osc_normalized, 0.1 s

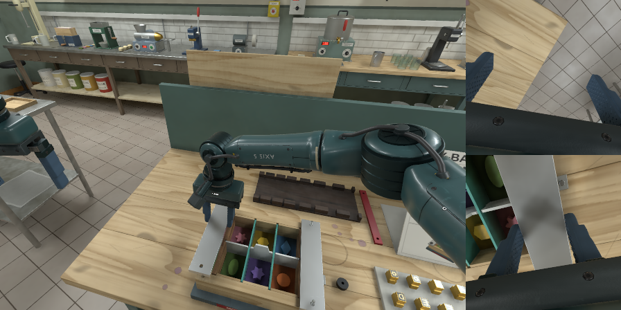R 491 35 120, -6 3 -100, 27 96 1, 49. L 422 371 316, 1 0 -100, 0 100 0, 110. Base. Head 0 36. Camera 117 0 594, 81 0 -59, 0 -100 0

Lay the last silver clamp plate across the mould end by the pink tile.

[0.001, 0.001, -0.002, 0.000, 0.000, 0.000, 0.30, 0.000, 0.000, 0.000, 0.000, 0.000, 0.000, -1.00, 0.000, 0.000, 0.000, 0.000, 0.000]
